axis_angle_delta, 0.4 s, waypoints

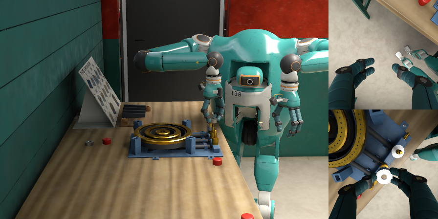R 327 -111 113, 0 0 -100, -86 51 0, 26, tips 0 -21 145, 12 21 146, -12 22 146. L 461 179 137, 0 0 -100, -67 -74 0, 38, tips 0 28 145, 12 -27 147, -12 -27 146. Base. Camera 1945 223 628, -91 -30 -28, -32 95 0

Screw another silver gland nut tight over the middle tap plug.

right position: 0.1 0.3 -0.9; rotation: 0.17 0.99 -0.02 1.5; gripper: 1.1; thumb: 0.0 2.2 -0.9; index: 0.0 -1.9 -0.7; middle: 0.0 -2.0 -0.8
left position: 0.0 0.0 0.0; gripper: 3.8; thumb: 0.0 0.0 0.0; index: 0.0 0.1 0.0; middle: 0.0 0.0 0.0
base: 0.0 0.0 0.0
